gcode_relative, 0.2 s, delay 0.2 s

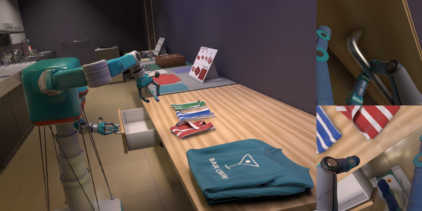R 492 -247 995, 37 6 -93, -92 -13 -37, 43, tips 0 -28 123, 93 0 111, 0 28 123, -95 0 110. L 282 200 694, 98 0 -21, 20 27 94, 0, tips 0 7 123, 75 0 122, 0 1 123, -76 0 122. Base. Camera 323 -1601 1357, 13 95 -29, 98 -17 -11

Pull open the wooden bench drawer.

T1 G91 G1 X0.0 Y0.0 Z0.0 A0.0 B0.0 C0.0 S43.3
T2 G91 G1 X-9.1 Y-0.2 Z0.0
